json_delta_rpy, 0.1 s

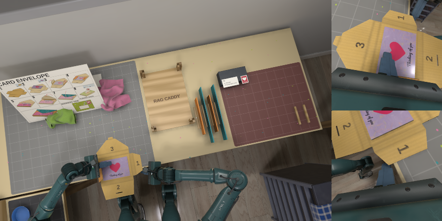R 348 -31 780, 10 63 -77, 99 -16 0, 0. L 416 137 819, 3 -68 -73, -100 -3 -1, 0. Base. Camera 440 -162 2092, 16 -2 -99, -15 -99 0

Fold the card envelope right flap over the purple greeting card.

{"right": {"position": {"x": -0.1, "y": 0.9, "z": 10.9}}, "left": {"grip": 0.01}}
